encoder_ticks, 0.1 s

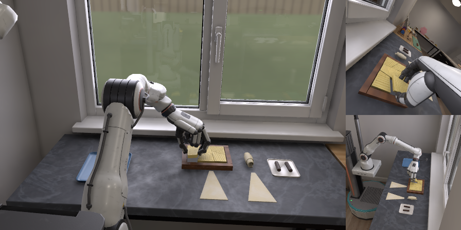R joints 1 36 77 -72 92 81, 696 -179 62, -2 -11 -99, -10 -99 11, 42, tips 21 34 177, 34 97 178, 9 97 178, -14 59 82, -31 59 74. Torso joints 394. Base. Camera -429 -220 696, 91 10 -39, 12 -99 1
2065,2454,2923,1228,3093,2975,42,21,34,177,34,97,178,9,97,178,-14,59,82,-31,59,74,394,0,0,2048

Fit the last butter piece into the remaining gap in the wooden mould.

2065,2456,2926,1229,3088,2981,27,21,41,176,33,94,177,9,94,177,-14,60,81,-30,59,74,394,0,0,2048
